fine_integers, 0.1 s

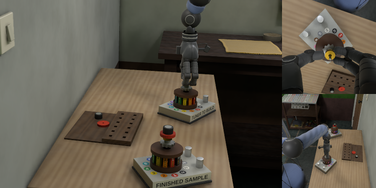R 646 -197 133, 0 0 -100, -16 99 0, 23, tips 0 -23 158, 15 22 161, -15 22 160. Base. Camera 789 1602 718, 2 -94 -33, -100 -3 4
64576,-19699,13295,2455,-31280,-34,2311,0,-2321,15816,1517,2235,16065,-1517,2245,16032,0,0,0

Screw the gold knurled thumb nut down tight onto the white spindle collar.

64667,-19693,13261,8772,-30115,-39,2290,0,-2288,15820,1517,2217,16067,-1517,2264,16017,-7,-6,-1
